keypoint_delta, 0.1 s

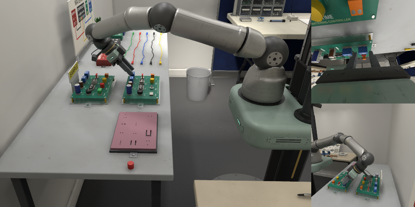R -114 490 1146, 64 77 0, 2 -2 100, 36. Base. Camera 559, 0 50 87, 100 0 0

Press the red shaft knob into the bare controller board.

R504478481497503500494505500
